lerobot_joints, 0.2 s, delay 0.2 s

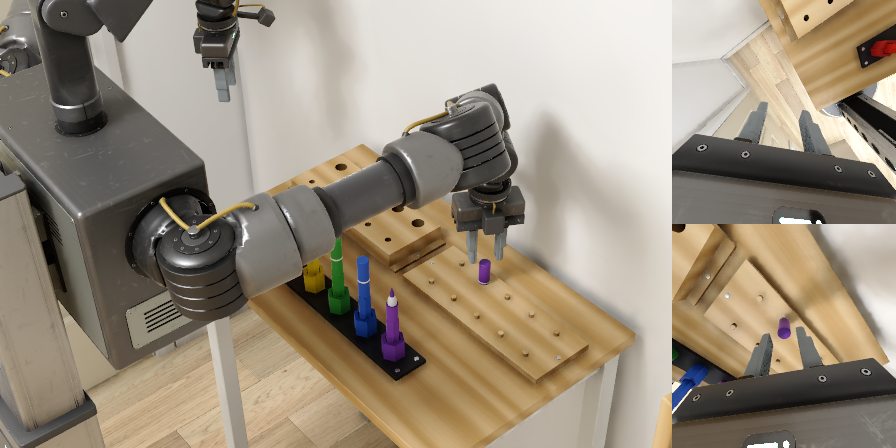R joints 97 11 -123 68 -62 18 88, 625 -170 76, 0 0 -100, 88 -47 0, 34. L joints 124 48 -120 121 -75 17 117, 450 336 231, 1 0 -100, -68 -73 0, 45. Torso joints 716. Base. Camera -373 -1194 1316, 44 64 -64, 80 -59 -5
{"right_j1.pos": 97.1, "right_j2.pos": 10.7, "right_j3.pos": -123.2, "right_j4.pos": 68.0, "right_j5.pos": -62.1, "right_j6.pos": 18.2, "right_j7.pos": 88.1, "right_grip.pos": 31, "left_j1.pos": 123.8, "left_j2.pos": 48.0, "left_j3.pos": -119.9, "left_j4.pos": 121.2, "left_j5.pos": -75.1, "left_j6.pos": 16.6, "left_j7.pos": 116.7, "left_grip.pos": 41, "t1.pos": 715.8, "forward.pos": 0.0, "left.pos": 0.0, "turn_left.pos": 0.0}

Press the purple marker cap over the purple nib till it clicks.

{"right_j1.pos": 96.4, "right_j2.pos": 10.5, "right_j3.pos": -123.4, "right_j4.pos": 67.5, "right_j5.pos": -61.7, "right_j6.pos": 17.8, "right_j7.pos": 87.9, "right_grip.pos": 31, "left_j1.pos": 123.8, "left_j2.pos": 48.0, "left_j3.pos": -119.9, "left_j4.pos": 121.1, "left_j5.pos": -75.1, "left_j6.pos": 16.6, "left_j7.pos": 116.6, "left_grip.pos": 41, "t1.pos": 715.7, "forward.pos": -0.1, "left.pos": 0.0, "turn_left.pos": 0.0}
